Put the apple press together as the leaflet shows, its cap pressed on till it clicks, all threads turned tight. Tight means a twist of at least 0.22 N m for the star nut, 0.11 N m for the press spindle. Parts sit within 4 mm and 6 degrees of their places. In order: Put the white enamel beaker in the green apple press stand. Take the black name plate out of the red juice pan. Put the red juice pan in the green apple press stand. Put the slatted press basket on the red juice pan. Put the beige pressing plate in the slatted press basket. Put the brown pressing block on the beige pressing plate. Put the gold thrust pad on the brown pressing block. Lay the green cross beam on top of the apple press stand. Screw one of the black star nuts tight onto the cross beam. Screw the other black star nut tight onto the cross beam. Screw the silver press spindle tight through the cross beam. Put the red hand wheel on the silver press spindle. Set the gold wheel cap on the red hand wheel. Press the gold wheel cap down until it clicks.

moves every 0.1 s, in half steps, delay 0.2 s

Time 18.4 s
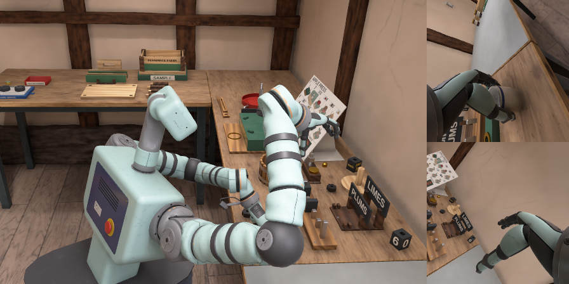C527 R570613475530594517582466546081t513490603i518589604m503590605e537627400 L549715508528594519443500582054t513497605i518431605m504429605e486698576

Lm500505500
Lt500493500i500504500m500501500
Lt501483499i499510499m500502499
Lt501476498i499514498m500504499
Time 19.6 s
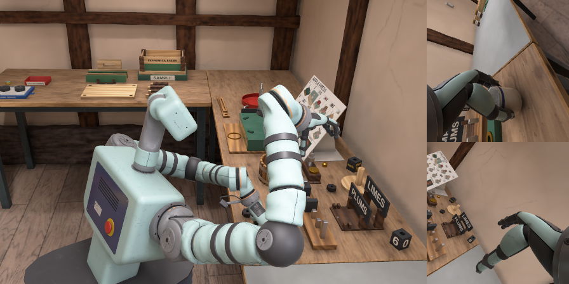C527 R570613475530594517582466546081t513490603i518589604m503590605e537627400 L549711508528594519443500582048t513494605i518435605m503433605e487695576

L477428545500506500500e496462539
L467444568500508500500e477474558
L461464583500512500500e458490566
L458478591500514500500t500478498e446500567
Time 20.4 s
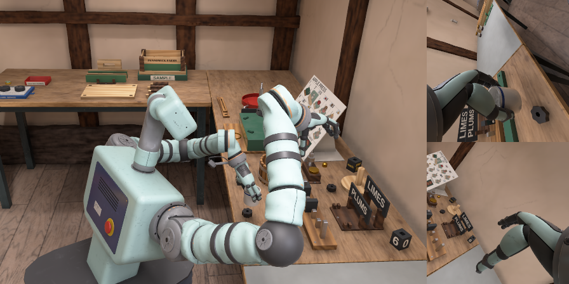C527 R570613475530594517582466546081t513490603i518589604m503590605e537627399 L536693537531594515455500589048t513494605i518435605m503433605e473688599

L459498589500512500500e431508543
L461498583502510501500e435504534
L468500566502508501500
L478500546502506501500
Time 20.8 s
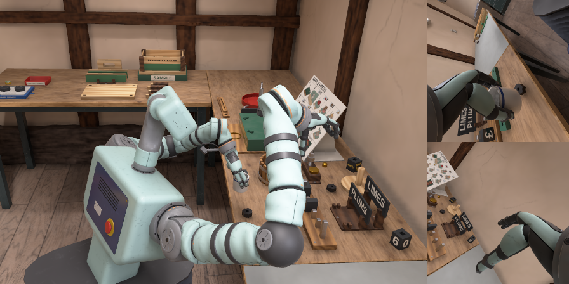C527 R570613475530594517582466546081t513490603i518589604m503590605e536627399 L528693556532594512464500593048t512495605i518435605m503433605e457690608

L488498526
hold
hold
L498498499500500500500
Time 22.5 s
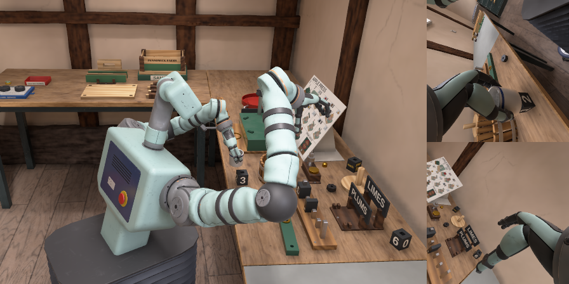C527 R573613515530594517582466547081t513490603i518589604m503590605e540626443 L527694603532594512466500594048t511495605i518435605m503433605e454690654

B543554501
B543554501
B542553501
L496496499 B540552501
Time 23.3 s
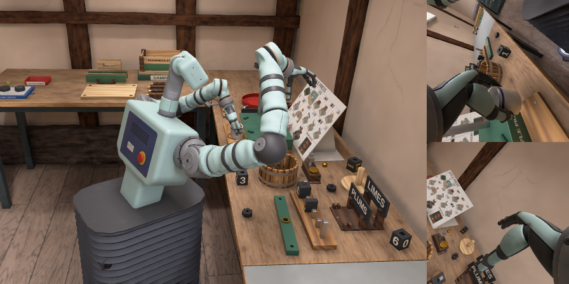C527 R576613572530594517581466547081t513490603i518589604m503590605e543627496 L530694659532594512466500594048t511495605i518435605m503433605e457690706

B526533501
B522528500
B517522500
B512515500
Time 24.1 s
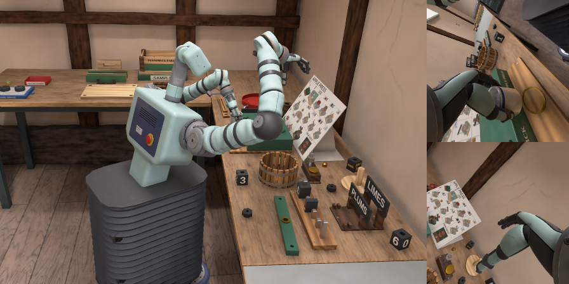C527 R577613604530594517581466547081t513490603i518589604m503590605e545627528 L531694691532594512465500594048t512495605i518435605m503433605e458690738

hold
hold
hold
hold
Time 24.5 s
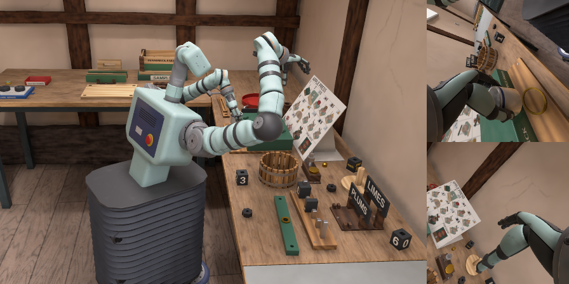C527 R577613603530594517581466547081t513490603i518589604m503590605e545627527 L531693691532594512465500594048t512495605i518435605m503433605e458690738

hold
L496500495
L496506492
L496528495
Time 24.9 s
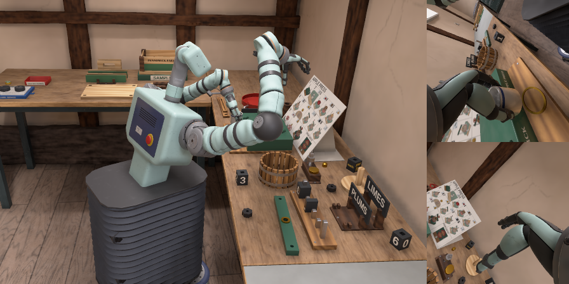C527 R577613604530594517581466547081t513490603i518589604m503590605e545627527 L531694691532594512465500594048t512495605i518435605m503433605e458690737

L498546499
L497544500
L497534500
L498516499
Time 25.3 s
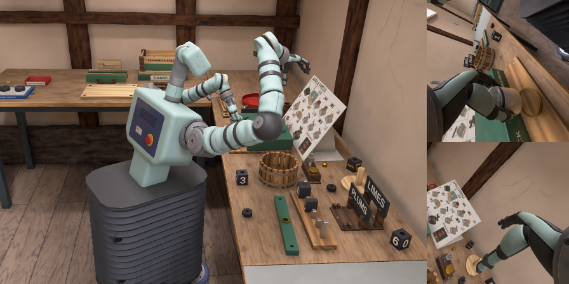C527 R577613604530594517581466547081t513490603i518589604m503590605e545627527 L531700690532594512465500594048t512495605i518435605m503433605e456694736

L497502498
hold
L497496500
L499498502
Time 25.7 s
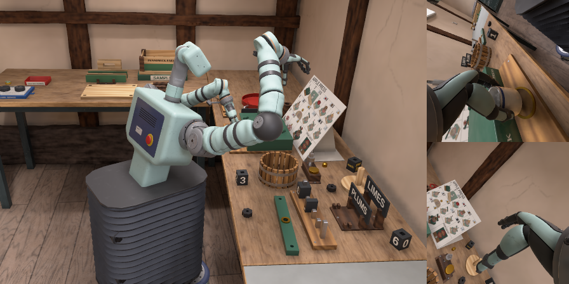C527 R577613604530594517581466547081t513490603i518589604m503590605e545627527 L531705690532594512465500594048t512495605i518435605m503433605e455698735

L498506503499500504500
L494512505497500508500
L495516504498500506500
L497518500e497518490
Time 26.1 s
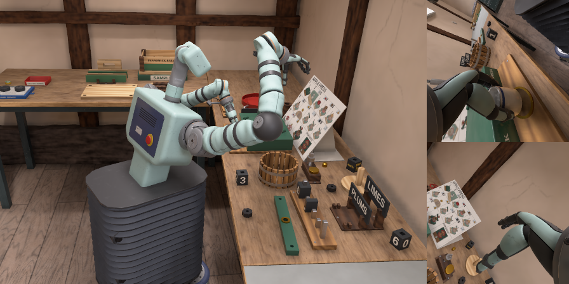C527 R577613604530594517581466547081t513490603i518589604m503590605e545627527 L531706690530595511465500594048t512495605i518435605m503433605e455698735

L497516500
L497514500
L497508500
hold
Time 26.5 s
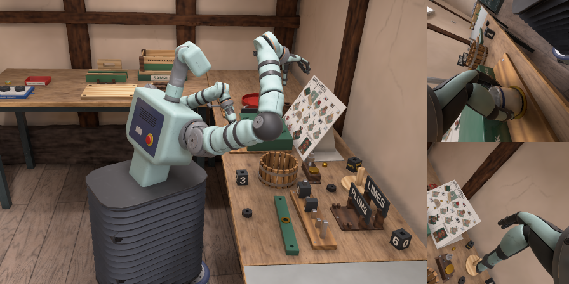C527 R577613604530594517581466547081t513490603i518589604m503590605e545627527 L530711691528595511466500594048t512495605i518435605m503433605e453701733

hold
Lt502483499i499510498m501505499
L498498499t500494500i500503500m500502500
Lt500501500i500499500m500499500
Lt500501500i500499500m500499500
L497496500t500501500i500498500m500498500
Lt500502500i500498500m500497500
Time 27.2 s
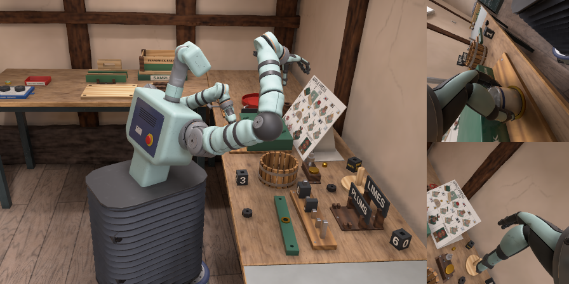C527 R577613604530594517581466547081t513490603i518589604m503590605e545627527 L530711691528595511465500594052t512497605i518434605m503432605e453701733

Lt500505500i500493500m500493500
Lt500510500i500485500m500487500
Lt500507500
Lt501502500
L498498499t501498500
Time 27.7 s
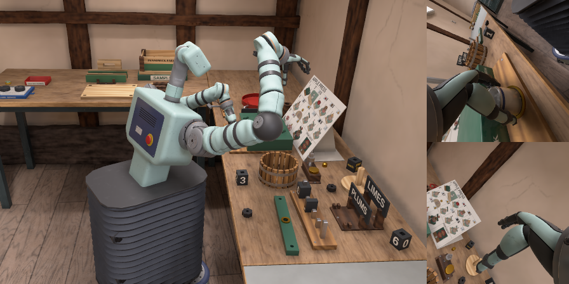C527 R577613604530594517581466547081t513490603i518589604m503590605e545627527 L530711691528595511465499594070t512505604i518423606m503422605e453701734

hold
Lt500499500
L498496499
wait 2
L497476500
L499452502
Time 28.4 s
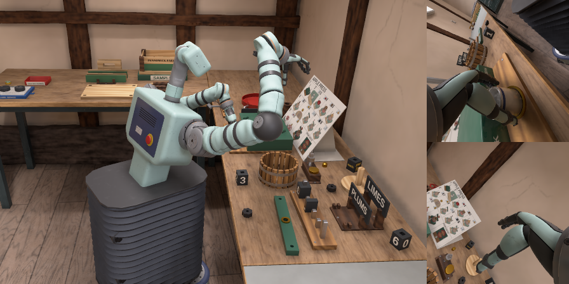C527 R577613604530594517581466547081t513490603i518589604m503590605e545627527 L531711690528595511465499594073t513504605i518418606m503418605e453701734

L500430513497496500500
L501420528494490501500e510452520
L507436555490480500500
L512460578487472500500
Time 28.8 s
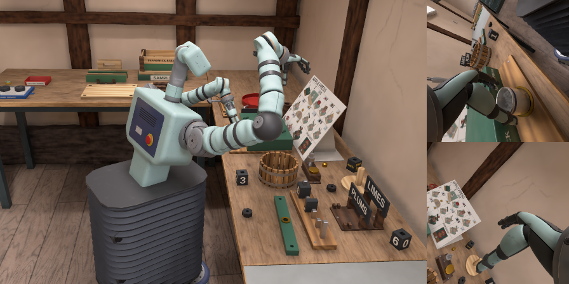C527 R577613604530594517581466547081t513490603i518589604m503590605e545627527 L531702692528596510464500593073t513504605i518418606m503418605e455694736

L512478588486468499500
L510486590487466498500
L510490590488466496500
L512494588488468496500
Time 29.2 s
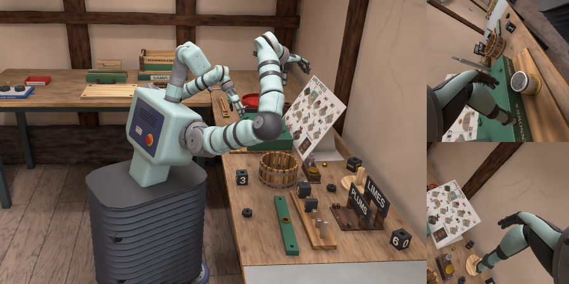C527 R577613604530594517581466547081t513490603i518589604m503590605e545627527 L533692707526596506447508584073t513504605i518418606m503418605e452689740

L512496588488468496500e488510499
L512498588486466495500
L512498588488466493500
L512498588490468493500
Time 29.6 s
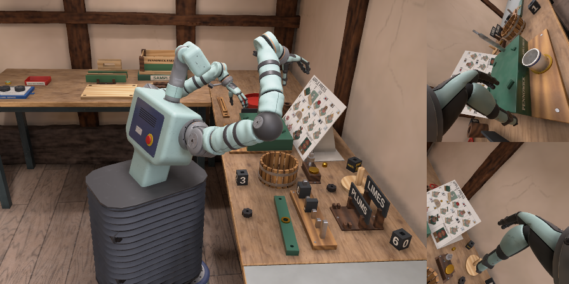C527 R577613604530594517581466547081t513490603i518589604m503590605e545627527 L536691727527596503428518567073t513504605i518418606m503418605e447689741

L510498587490468493500
L511498586490466490500
L511498586491466488500
L510498587493466490500
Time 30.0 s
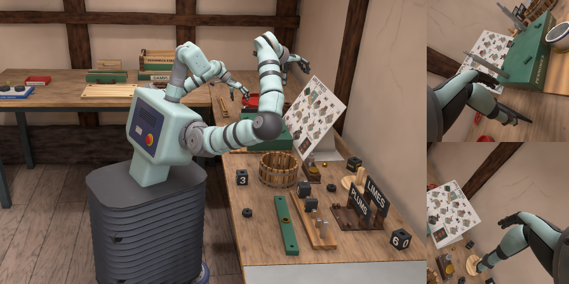C527 R577613604530594517581466547081t513490603i518589604m503590605e545627527 L539691747531595500415527545073t513504605i518418606m503418605e445690741

L512498588493466490500
L513500587493466490500
L512504584494466488500
L512506584495466486500
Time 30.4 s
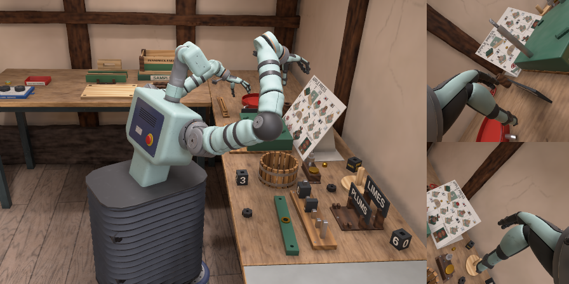C527 R577613604530594517581466547081t513490603i518589604m503590605e545627527 L542691769539592502409538517073t513504605i518418606m503418605e448689741

L511512586495466486500
L512520584496468485500
L512534581498468486500
L511546573498470489500
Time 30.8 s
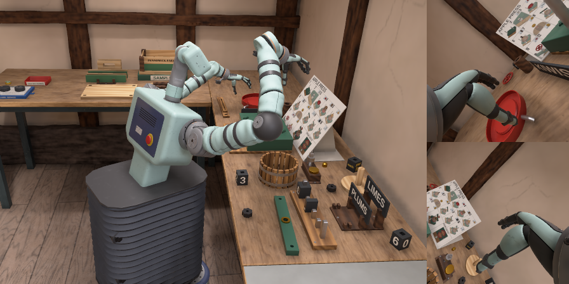C527 R577613604530594517581466547081t513490603i518589604m503590605e545627527 L545693787545589507411546495073t513504605i518418606m503418605e452689740

L507550548500480493500
L503544520502490497500
L501524506
L500506497
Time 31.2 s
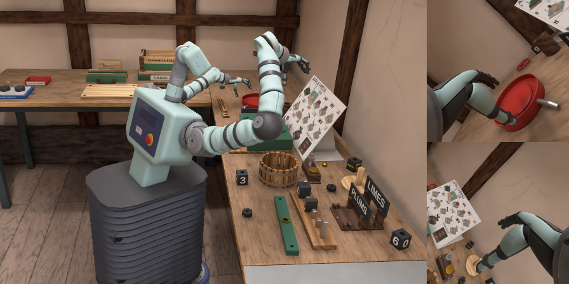C527 R577613604530594517581466547081t513490603i518589604m503590605e545627527 L547703802551585514418553477073t513504605i518418606m503418605e458688738

hold
hold
R498498499
hold
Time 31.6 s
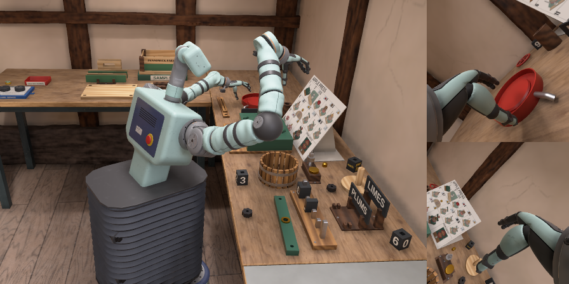C527 R577613604530594517581466547081t513490603i518589604m503590605e545627527 L547707803551585516419553476073t513504605i518418606m503418605e459689737

hold
L498494496
hold
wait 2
Lt500495500i500505500m500506500
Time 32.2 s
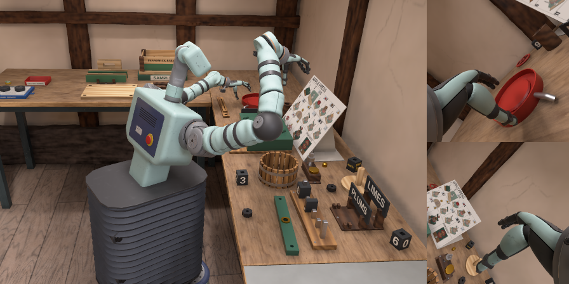C527 R577613604530594517581466547081t513490603i518589604m503590605e545627527 L548706803550585516419553476073t513504605i518418606m503418605e459689737

Lt500489500i500511500m500512500
Lt500489500i500511500m500512500
Lt500490500i500511500m500512500
Lt500489500i500511500m500511500
Lt500490500i500510500m500505500
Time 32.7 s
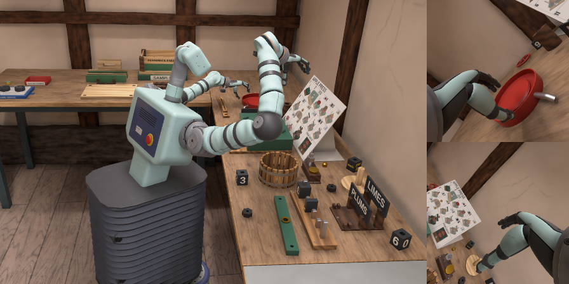C527 R577613604530594517581466547081t513490603i518589604m503590605e545627527 L548706803550585516419553476052t513494605i518429606m503430605e459689737

Lt500492500i500505500m500505500
Lt500497500i500503500
Li500502499m500501500
Lt500494499i499506499m500503500
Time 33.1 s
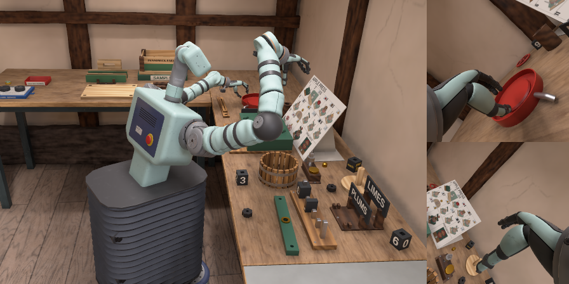C527 R577613604530594517581466547081t513490603i518589604m503590605e545627527 L548706803550585516419553476032t513483605i518439606m503438605e459689737

L497506498t500499500i499500500m500501500
L500524497498500499500i500498500
L500538497m500499500
L500544497
L498538496
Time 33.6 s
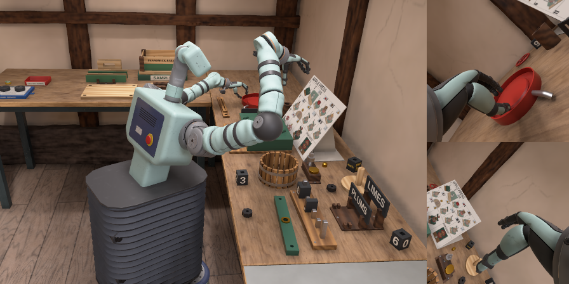C527 R577613604530594517581466547081t513490603i518589604m503590605e545627527 L548710803551585515419553476028t513481605i517440605m503440605e460691736

L498528496
L498516496
hold
hold
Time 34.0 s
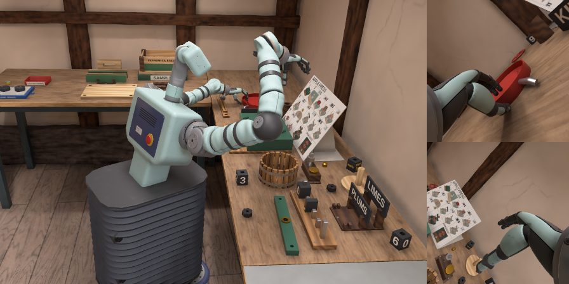C527 R577613604530594517581466547081t513490603i518589604m503590605e545627527 L548718803551585515419553476028t513480605i518439605m503440605e462692735

Lt500505500
L498504499
L498500499t500498500i500504500m500505500
L498492499t500499501
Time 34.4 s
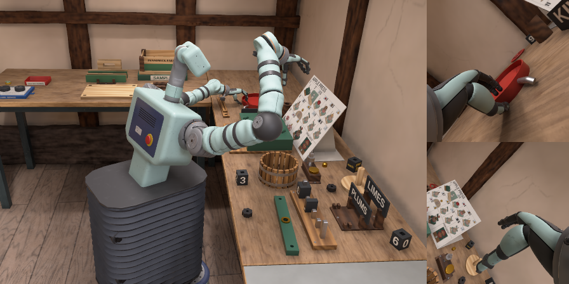C527 R577613603530594517581466547081t513490603i518589604m503590605e545627527 L548718803551585515419553476026t512478604i518439605m503440605e462692735

L498488499t500499501i500504500m500505500
Lt500498501i500504500m500505500
L495494496t500497500i500504500m500505500
L495498496t500496500i500504500m500505500
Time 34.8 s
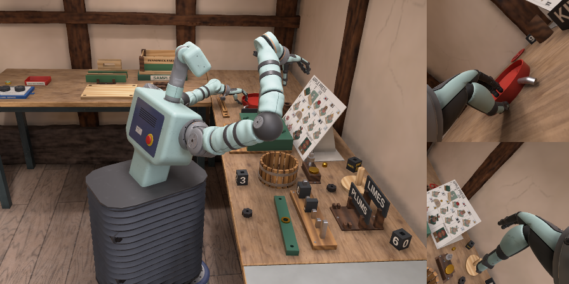C527 R578613604529594517581466547081t513490603i518589604m503590605e545627527 L548718803551585515419553476021t513477604i518443605m503444605e462692735

Lt500495500i500504500m500505500
L498500496i500504500m500505500
Lt500501500i500504500m500505500
Lt500501500i500504500m500505500
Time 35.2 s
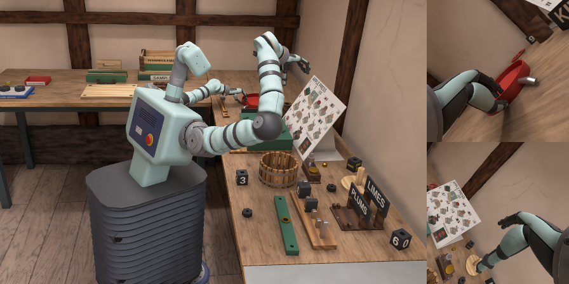C527 R577613604530594517581466547081t513490603i518589604m503590605e545627527 L548718803551585515419553476011t513473605i518448605m503451605e462692735

Li500504500m500505500
Li500505500
Li500505500
Lt500498499i500503500
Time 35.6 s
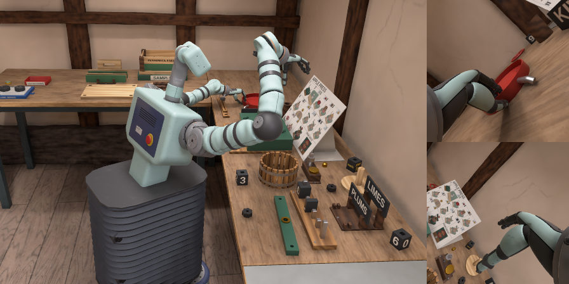C527 R577613604530594517581466547081t513490603i518589604m503590605e545627527 L548719803551585515419553476006t513474605i518453605m503457606e462692735

L497496498t501486496i499506497m501505497
Lt503475490i499513493m501508495
Lt504469485i499517490m501511493
Lt504472486
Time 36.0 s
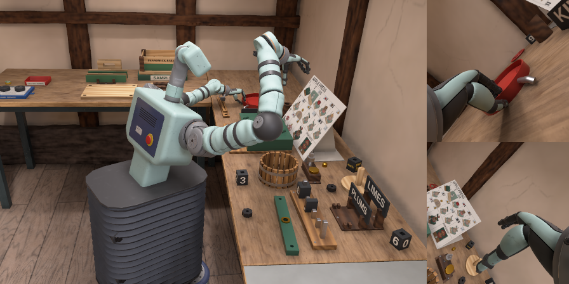C527 R577613604530594517581466547081t513490603i518589604m503590605e545627527 L548719803551585515419553476001t513471604i518458605m504458605e462692735

Lt503472486i497516491m501512493
hold
hold
hold
L496492495
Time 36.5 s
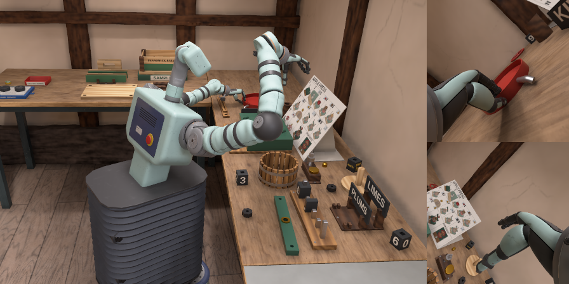C527 R577613604530594517581466547081t513490603i518589604m503590605e545627527 L548719803551585515419553476000t513469603i517458604m503458605e462692735

hold
L495492496
hold
hold
L495488496503500490500
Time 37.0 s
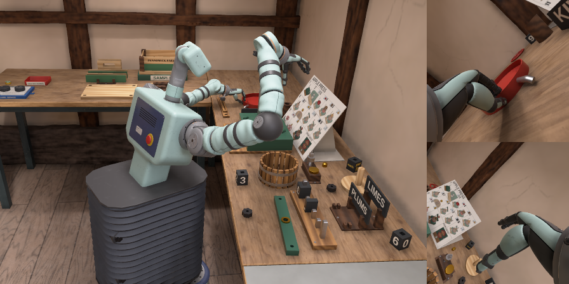C527 R577613604530594517581466547081t513490603i518589604m503590605e545627527 L548718803551585515419553476000t513469603i517458604m502458605e461692735

L495482496506500482500
L495480496506500479500
L496476495506500479500
L494470495507498478500
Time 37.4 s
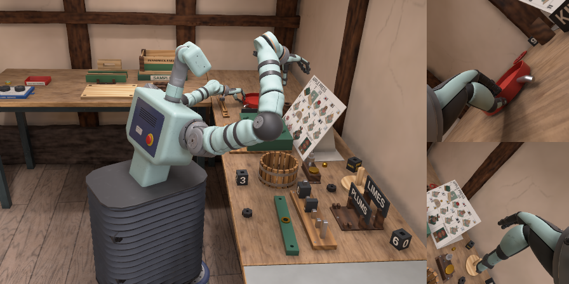C527 R577613604530594517581466547081t513490603i518589604m503590605e545627527 L548717803557580517423560477000t513469603i517457604m502458605e460696734

L494464495507500478500t503473487i499519490m502514492
L494460495506500482500
L496460495504500485500t505474487m502515490
L496472495
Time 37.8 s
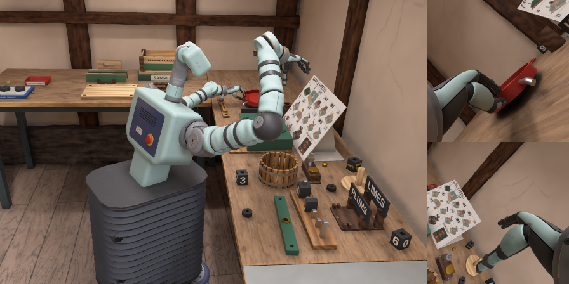C527 R577613604530594517581466547081t513490603i518589604m503590605e545627527 L547711803568571520432571479000t511469603i517456605m503456607e458699733

hold
Lt507474487i499517491m501517489
hold
L498492496501500496500
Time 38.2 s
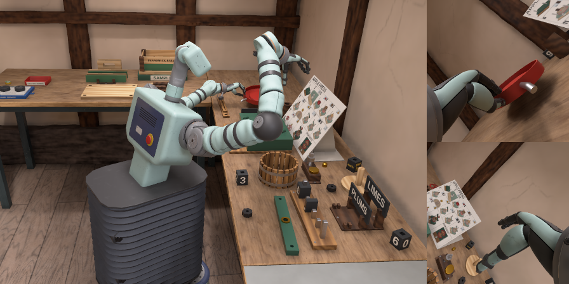C527 R577613604530594517581466547081t513490603i518589604m503590605e545627527 L547707803571568521435574480000t509469603i517457604m503456607e457700733

hold
L497490498498502496500
L497482498491504498500t509474487i499516491m501518488
L497466498486506499500
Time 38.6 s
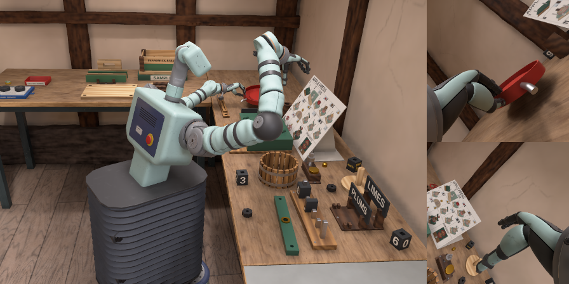C527 R577613604530594517581466547081t513490603i518589604m503590605e545627527 L548707803571567521436574480000t509469603i518458604m504456607e458700733

L496446499483506500500
L497422498486506499500
L495402496
L495388496i499519490m501516489
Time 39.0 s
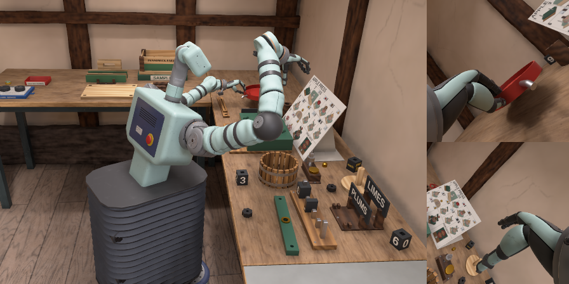C527 R577613604530594517581466547081t513490603i518589604m503590605e545627527 L548699803571570510434570475000t511469603i517456605m503457606e458692736

L496384495
L496384495t503474487i499520489m501513491
L497386498
L498386493t499473487i498519490m501509494
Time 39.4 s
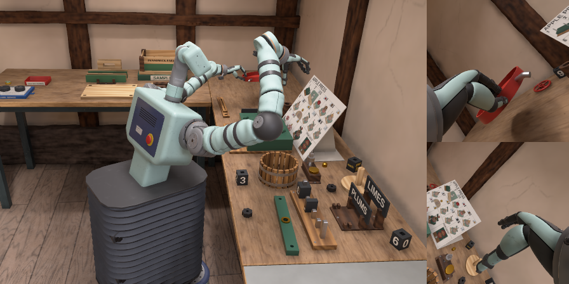C527 R577613604530594517581466547081t513490603i518589604m503590605e545627527 L548676803570570508433570474000t517469603i518456605m504461604e458681740

L496388485502502497500
L493404462502506497500t495473486m500504497
L491430431502510497500t496473486i499518491m500501499
L490460406502514497500
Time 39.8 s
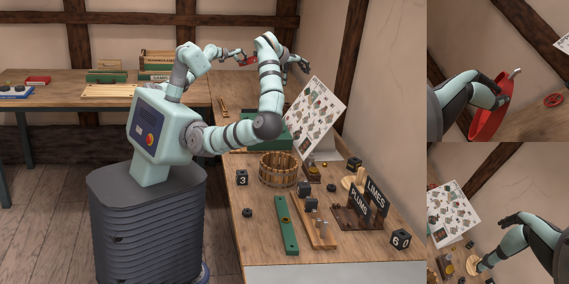C527 R578613604530594517581466547081t513490603i518589604m503590605e545627527 L547653801571570507433570475000t523468603i517457604m504468600e459669742

L489484394501518498500
L491496391501518498500i499513493m500501501
L492498390501518498500t493493497i500505497m500499501
L494502391499520502500t492497500
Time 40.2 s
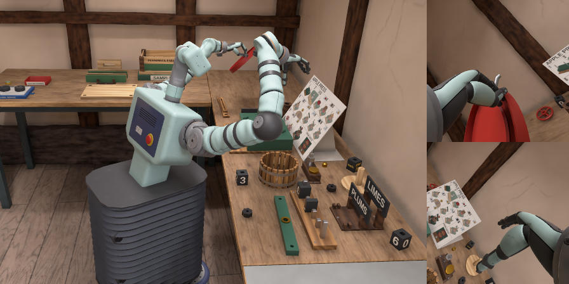C527 R577613604530594517581466547081t513490603i518589604m503590605e545627527 L546646783572570501432571481000t524450595i516469599m504468599e454675743

L494504391498520503500t492497500m500499500
L494504391499518502500t492497499i499507496
L494502391500518500500t492496499
L495500392500520500500i499508496
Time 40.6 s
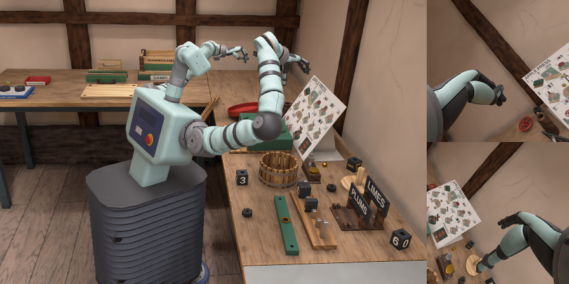C527 R577613604530594517581466547081t513490603i518589604m503590605e545627527 L545646756571570491429570491000t525446594i516468600m504467600e447682743

L495500392499520502500i499508495
L495500392499520502500t490501502i499505496m500498501
L495500392500518500500t490507506i499501498m500496502
L496512395498518499500t489514510i499496501m500494504
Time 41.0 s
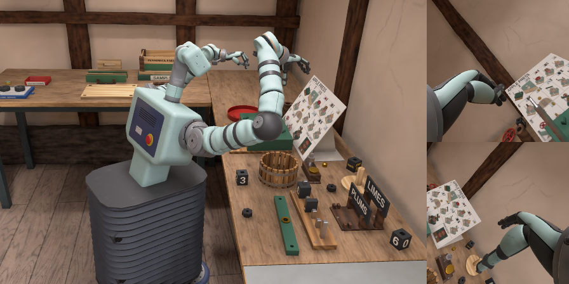C527 R577613604530594517581466547081t513490603i518589604m503590605e545627527 L544646732569570482429570501000t527447595i517467600m504467600e447684743

L497534403497518500500t489518511i499493502m500494504e516534485
L497560430499512502500i499494501e507554480
L497586463500506500500t491513505i499496500
L497602488t492510502i499496501m499498500
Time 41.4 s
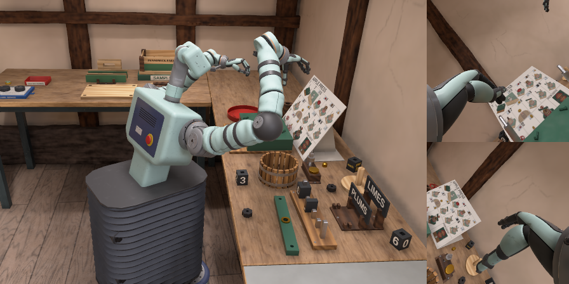C527 R577613604530594517581466547081t513490603i518589604m503590605e545627527 L544651710566570474429570509000t524454602i516463601m504461604e449690740

L497604498500502500500t493510503
L497604500t493508503i498497501m500500499e468572459
L498602499t494508503m500501500e469568457
L498588499t494508503i497497501e473554463
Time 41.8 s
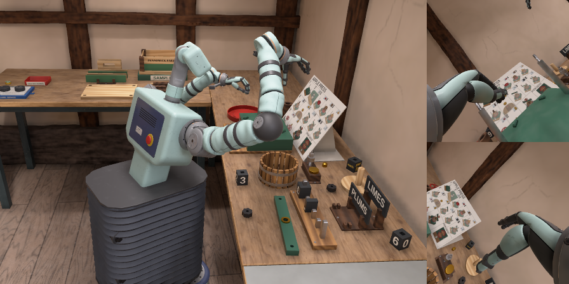C527 R578613604529594517581466547081t513490603i518589604m503590605e545627528 L544671708566570472430570510000t524455602i515463600m503459605e443703735

L498566499
L497540500t495509503
L497514500i496497502
hold
